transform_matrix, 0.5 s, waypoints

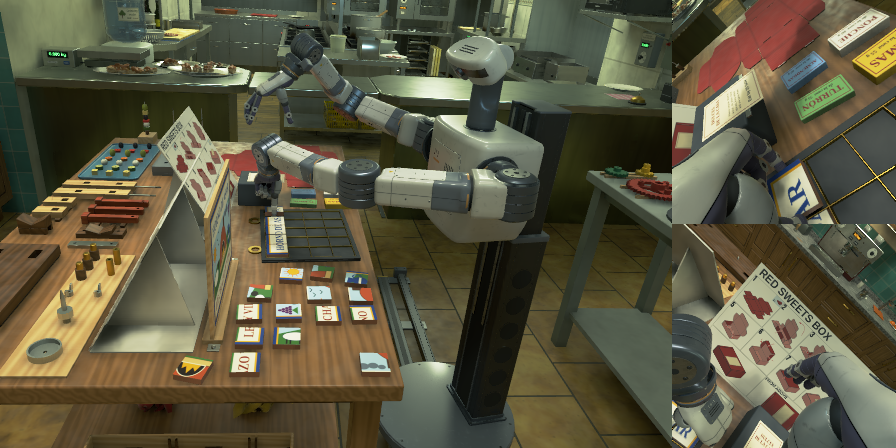R 534 -324 283, 0 0 -100, 100 0 0, 96, tips 15 -12 123, 21 106 124, 4 106 125, -13 107 122, -28 104 102. L 528 -266 32, 0 12 -99, 9 99 12, 32, tips 15 -15 124, 15 -79 125, 6 -45 63, -10 -43 56, -22 -42 51. Base. Camera 718 1161 667, -24 -87 -43, -97 23 6
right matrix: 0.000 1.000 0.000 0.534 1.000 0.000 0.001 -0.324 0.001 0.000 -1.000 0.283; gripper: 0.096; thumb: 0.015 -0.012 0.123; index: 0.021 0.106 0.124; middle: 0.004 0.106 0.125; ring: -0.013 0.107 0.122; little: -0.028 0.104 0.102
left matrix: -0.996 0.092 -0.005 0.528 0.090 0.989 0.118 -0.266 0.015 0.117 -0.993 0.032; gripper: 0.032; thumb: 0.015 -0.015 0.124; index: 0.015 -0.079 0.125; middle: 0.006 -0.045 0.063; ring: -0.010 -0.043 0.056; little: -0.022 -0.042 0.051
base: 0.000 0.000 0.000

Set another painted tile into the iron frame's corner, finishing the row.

right matrix: 0.000 1.000 0.000 0.534 1.000 0.000 0.000 -0.324 0.000 0.000 -1.000 0.279
left matrix: -0.996 0.092 -0.004 0.528 0.091 0.989 0.118 -0.266 0.015 0.117 -0.993 0.028; gripper: 0.017; thumb: 0.015 -0.021 0.124; index: 0.015 -0.073 0.125; little: -0.021 -0.042 0.051
